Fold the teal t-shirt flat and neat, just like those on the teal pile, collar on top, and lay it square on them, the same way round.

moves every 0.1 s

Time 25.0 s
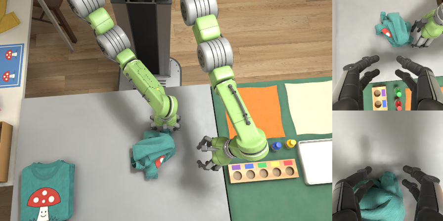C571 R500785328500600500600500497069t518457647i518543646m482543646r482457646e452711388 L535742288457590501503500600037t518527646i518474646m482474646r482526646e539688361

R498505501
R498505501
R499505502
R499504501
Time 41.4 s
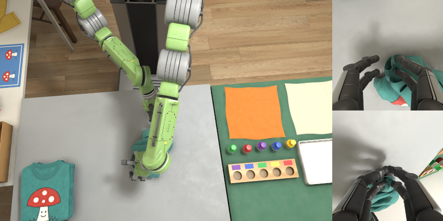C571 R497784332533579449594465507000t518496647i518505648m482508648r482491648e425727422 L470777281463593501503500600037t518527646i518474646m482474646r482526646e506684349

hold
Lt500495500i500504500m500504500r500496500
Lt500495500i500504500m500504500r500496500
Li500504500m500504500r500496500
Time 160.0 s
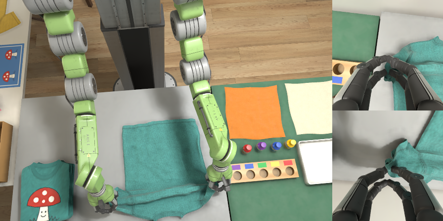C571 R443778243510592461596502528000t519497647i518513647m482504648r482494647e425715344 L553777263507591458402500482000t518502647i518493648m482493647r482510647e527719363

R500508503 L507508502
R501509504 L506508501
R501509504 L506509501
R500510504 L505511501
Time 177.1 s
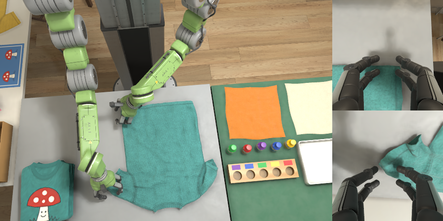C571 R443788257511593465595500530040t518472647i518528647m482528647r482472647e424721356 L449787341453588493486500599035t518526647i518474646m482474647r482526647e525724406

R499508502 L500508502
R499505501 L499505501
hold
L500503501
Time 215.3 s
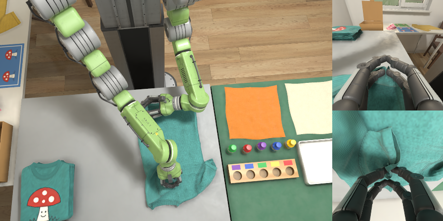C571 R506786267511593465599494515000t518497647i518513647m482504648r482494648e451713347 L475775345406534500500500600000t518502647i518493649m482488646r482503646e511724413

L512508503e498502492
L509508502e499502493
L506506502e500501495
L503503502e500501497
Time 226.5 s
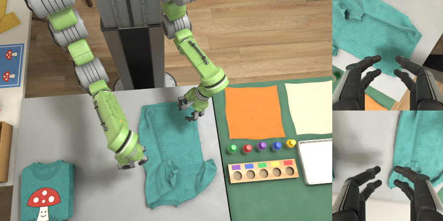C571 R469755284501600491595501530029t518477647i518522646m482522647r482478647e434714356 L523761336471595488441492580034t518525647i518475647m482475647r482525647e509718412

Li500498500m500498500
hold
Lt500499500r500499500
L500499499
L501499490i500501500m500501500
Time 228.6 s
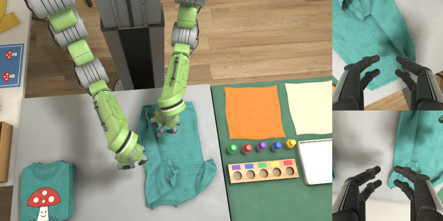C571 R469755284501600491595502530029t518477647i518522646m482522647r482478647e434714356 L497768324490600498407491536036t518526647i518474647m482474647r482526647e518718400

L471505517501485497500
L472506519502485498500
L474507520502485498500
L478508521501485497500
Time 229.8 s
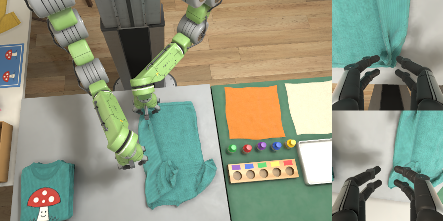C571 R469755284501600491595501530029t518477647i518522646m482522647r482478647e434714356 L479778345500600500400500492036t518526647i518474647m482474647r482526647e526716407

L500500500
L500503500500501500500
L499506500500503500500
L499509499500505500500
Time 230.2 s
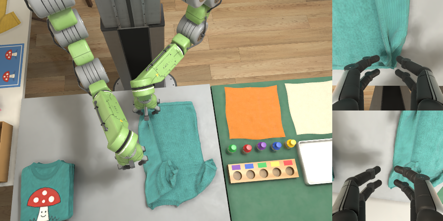C571 R469755284501600491595501530029t518477647i518522646m482522647r482478647e434714356 L479780345500600500400500495036t518526647i518474647m482474647r482526647e526717407

L499512499500506500500
L500514499500506500500
L499514498500506500500
L499511498500505500500
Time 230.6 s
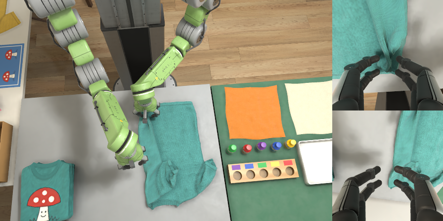C571 R469755284501600491595501530029t518477647i518522646m482522647r482478647e434714356 L479786344500600501400500503036t518526647i518474647m482474647r482526647e525718406

L500508500500504500500
hold
hold
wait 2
Lt500497500i500503500m500504500r500496500
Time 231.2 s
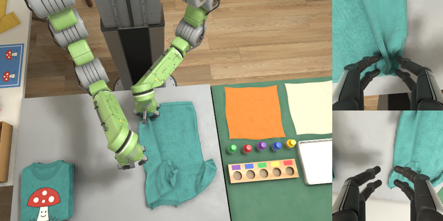C571 R469755284501600491595501530029t518477647i518522646m482522647r482478647e434714356 L479788344500600500400500506036t518526647i518474647m482474647r482526647e525719405

Lt500494500i500505500m500506500r500494500
Li500505500m500506500r500494500
Lt500495500i500505500m500506500r500494500
Lt500495500i500505500m500506500r500494500
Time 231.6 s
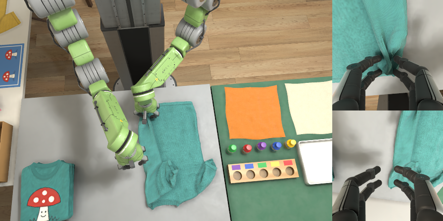C571 R469755284501600491595501530029t518477647i518522646m482522647r482478647e434714356 L479788344500600500400500506024t518520647i518479647m482480647r482520647e525719405

Lt500495500i500505500m500506500r500494500
Lt500495500i500505500m500506500r500494500
Lt500495500i500505500m500506500r500494500
Lt500495500i500506500m500506500r500494500
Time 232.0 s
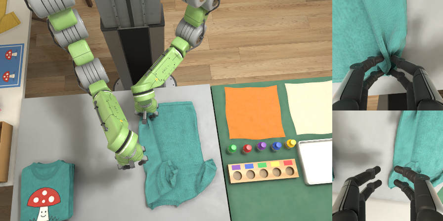C571 R469755284501600491595501530029t518477647i518522646m482522647r482478647e434714356 L479788344500600500400500506012t518513647i518485647m482487647r482513647e525719405

Lt500495500i500506500m500506500r500494500
Lt500495500i500506500m500506500r500494500
Lt500495500i500506500m500506500r500494500
Lt500494500i500506500m500507499r500493499
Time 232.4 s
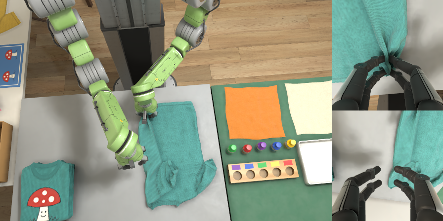C571 R469755284501600491595501530029t518477647i518522646m482522647r482478647e434714356 L479788344500600500400500506002t518508647i518491647m482492648r482509648e525719405

Lt500494499i500507499m500508498r500491498
Lt500492499i500506499m500505498r500495498
Lt500485492i500522489m500523488r500477488
Lt500473484i500538476m500538475r500462475
Lt500465475i500548462m500548461r500452461
hold
Lt500466476r500452462
Lm500548462
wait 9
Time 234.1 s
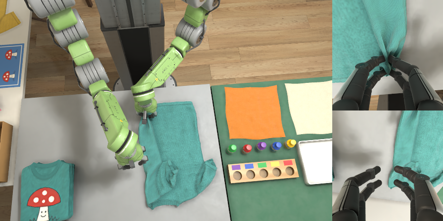C571 R469755284501600491595501530029t518477647i518522646m482522647r482478647e434714356 L479788344500600500400500506000t518506648i518491648m482493648r482508648e525719405

L498496501499501501500
R498499501 L496492501499502502500
R497499501 L494488502499502503500
R496500500 L492486502500503504500
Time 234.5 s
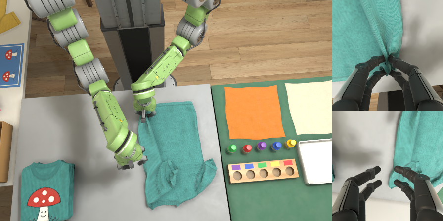C571 R468755284501600491595501530029t518477647i518522646m482522647r482478647e434714356 L477784344497600499400497508000t518506648i518491648m482493648r482508648e525718406

R495500500 L490486503500503505500
R495499501 L489488502499503504500
R494499501 L487491502499503504500
R494500500 L486494502500502504500
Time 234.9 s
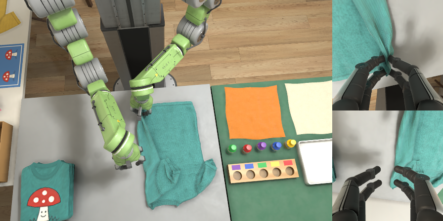C571 R466755284501600491595501530029t518477647i518522646m482522647r482478647e433714356 L472779345490600499401491513000t518506648i518491648m482493648r482508648e526717406

R493500500 L485495502500501503500
R493499500 L483496502499501503500
R492499500 L482497501499501503500
R492500500 L483499501500501502500
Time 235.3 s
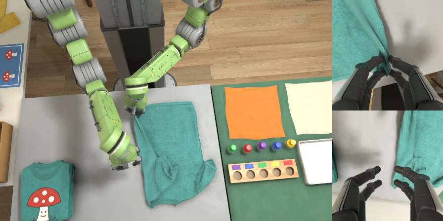C571 R463755284501600491595501530029t518477647i518522646m482522647r482478647e432714357 L465778345487599498402487514000t519506648i518491648m482493648r482508648e525717404

R491500500 L484502502500501501500
R490499500 L485505501500502501500
R492499501 L488506501
R494499501 L491505501
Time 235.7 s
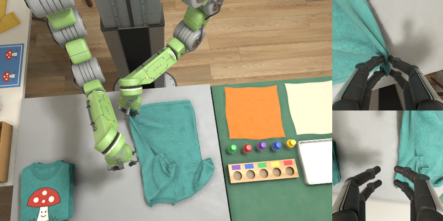C571 R460755283501600491595501530029t518477647i518522646m482522647r482478647e431715357 L460780345486599499402486516000t519506648i518491648m482493648r482508648e523718401

hold
hold
R500500501
hold
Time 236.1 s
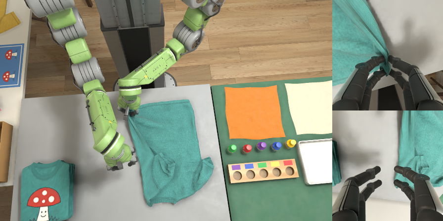C571 R459755283501600491595501530029t518477647i518522646m482522647r482478647e430715358 L459781345486599499402486516000t519506648i518491648m482493648r482508648e522718400

hold
hold
L498502500500500499500
L496504499500500498500
L495506498500500497500
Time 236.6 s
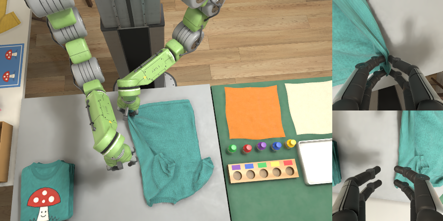C571 R459755283501600491595501530029t518477647i518522646m482522647r482478647e430715358 L458782345487599499402487516000t519506648i518491648m482493648r482508648e521719399

L495508497500501497500
L494509497500501497500
L495509498500500498500
L497510498
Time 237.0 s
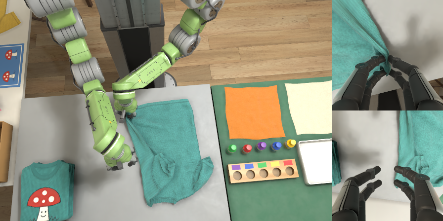C571 R459755283501600491595501530029t518477647i518522646m482522647r482478647e430715358 L456785343491600499402492517000t519506648i518491648m482493648r482508648e518719396

R500499501 L497510498
L498508499
L499506499
L500503500
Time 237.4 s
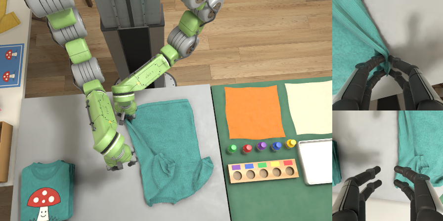C571 R459755283501600491595501530029t518477647i518522646m482522647r482478647e430715358 L455789342491600499402492517000t519506648i518491648m482493648r482508648e517720395

hold
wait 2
Li500547464
Lt500476484i500537475m500537474r500463474
Lt500495494i500513491m500512491r500487491
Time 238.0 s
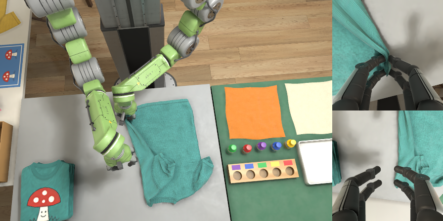C571 R459755283501600491595501530029t518477647i518522646m482522647r482478647e430715357 L455789342491600499402492516000t519507648i518491648m482492648r482508648e517720395

Lt500509499i500494498m500493498r500507498
Lt500511499i500490499m500490498r500510498
Lt500511501i500489501m500489500r500511500
Lt500505501i500494501m500493501r500507501
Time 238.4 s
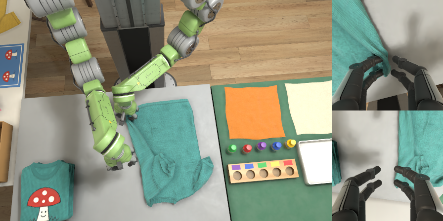C571 R459755283501600491595501530029t518477647i518522646m482522647r482478647e430715357 L455789342491600499402491517019t519518646i518483646m482483646r482517646e517720395

Lt500500501m500498501r500502501
Lt500499500
Lr500499500
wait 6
L501498501
L501497501
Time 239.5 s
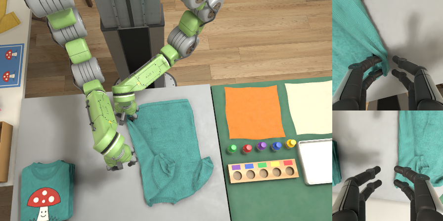C571 R459755283501600491595501530029t518477647i518522646m482522647r482478647e430715357 L455789342491600499402491517019t519518647i518482646m482483647r482518647e517720395

L500496501
L500496501i500501500
L500496501
L500496501
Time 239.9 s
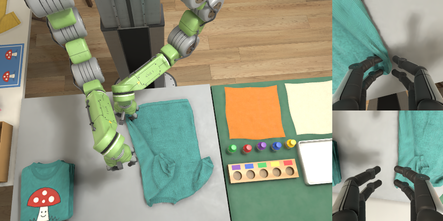C571 R459755283501600491595501530029t518477647i518522646m482522647r482478647e430715357 L455787342491600499402491516019t519518647i518483646m482483647r482518647e517720395

L500497501
hold
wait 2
L500499500t500497500i500502500m500503500r500497500
L501498499t500495500i500505500m500505500r500494500
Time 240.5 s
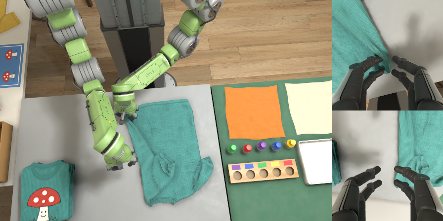C571 R459755283501600491595501530029t518477647i518522646m482522647r482478647e430715357 L455787342491600499402491517017t519517647i518483646m482483647r482517647e517720395

L501498498t500495500m500506500
L501499499t500495500i500505500m500506500r500494500
L501499500t500495500i500505500m500506500r500494500
Lt500495500i500505500m500506500r500494500
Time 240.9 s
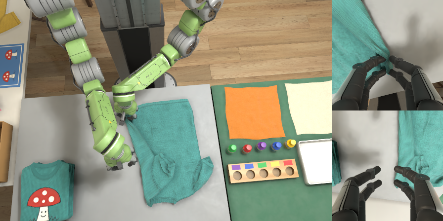C571 R459755283501600491595501530029t518477647i518522646m482522647r482478647e430715357 L456786341491600499402491517003t519509647i518490647m482491647r482509647e517720395

Lt500495500i500505500m500506500r500494500
Lt500495500i500505500m500506500r500494500
Lt500494500i500506500m500508499r500493499
Lt500493499i500507499r500492498
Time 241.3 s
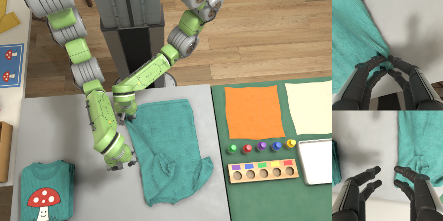C571 R459755283501600491595501530029t518477647i518522646m482522647r482478647e430715357 L456786341491600499402491517001t519507649i518491649m482492649r482508649e517720395

Lt500491496i500512495m500514494r500486494
Lt500478488i500530483m500532482r500468482
Lt500468478i500544468m500545466r500455466
Lt500464475i500547463m500549460r500451461
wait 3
L500497501
L501495501
L501492501
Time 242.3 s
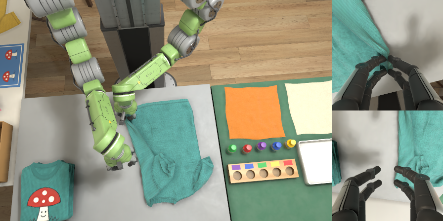C571 R459755283501600491595501530029t518477647i518522646m482522647r482478647e430715357 L456785341491600499402491517000t518507648i518491648m482492649r482508649e517719395

L501489502
L501488502
L502488502
L502489502
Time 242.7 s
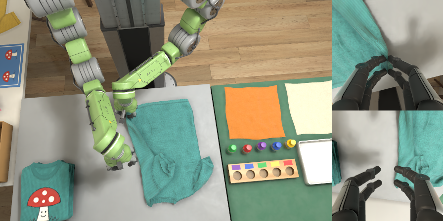C571 R459755283501600491595501530029t518477647i518522646m482522647r482478647e430715357 L457780342491600499402491517000t518507648i518491648m482492649r482508649e518718396

L501488502
L501491502
L501493502
hold
